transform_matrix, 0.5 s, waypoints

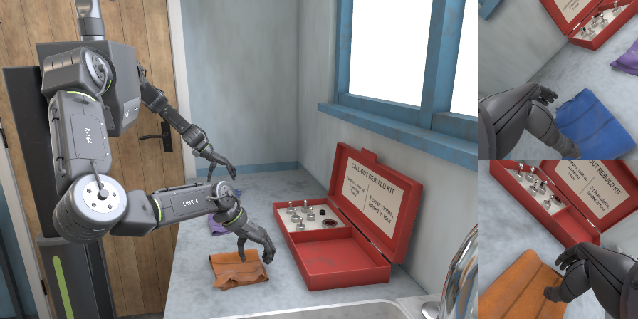R 430 -215 36, -7 0 -100, 100 6 -7, 42, tips 13 13 104, 18 68 106, 3 68 105, -11 69 102, -23 71 92. L 369 277 81, 0 0 -100, -100 -1 0, 81, tips 12 10 103, 18 -89 104, 3 -89 105, -11 -90 102, -23 -87 86. Base. Camera 348 -926 514, 8 96 -28, 99 -9 -5
right matrix: -0.060 0.996 -0.067 0.430 0.998 0.061 -0.001 -0.215 0.003 -0.067 -0.998 0.036; gripper: 0.042; thumb: 0.013 0.013 0.104; index: 0.018 0.068 0.106; middle: 0.003 0.068 0.105; ring: -0.011 0.069 0.102; little: -0.023 0.071 0.092
left matrix: 0.007 -1.000 0.002 0.369 -1.000 -0.007 -0.004 0.277 0.004 -0.002 -1.000 0.081; gripper: 0.081; thumb: 0.012 0.010 0.103; index: 0.018 -0.089 0.104; middle: 0.003 -0.089 0.105; ring: -0.011 -0.090 0.102; little: -0.023 -0.087 0.086
base: 0.000 0.000 0.000

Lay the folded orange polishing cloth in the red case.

right matrix: -0.069 0.994 -0.086 0.438 0.998 0.069 -0.008 -0.216 -0.002 -0.087 -0.996 0.024; gripper: 0.046; thumb: 0.013 0.011 0.105; index: 0.018 0.068 0.105; middle: 0.003 0.068 0.106
left thumb: 0.013 0.011 0.103; middle: 0.003 -0.090 0.105; little: -0.023 -0.088 0.086
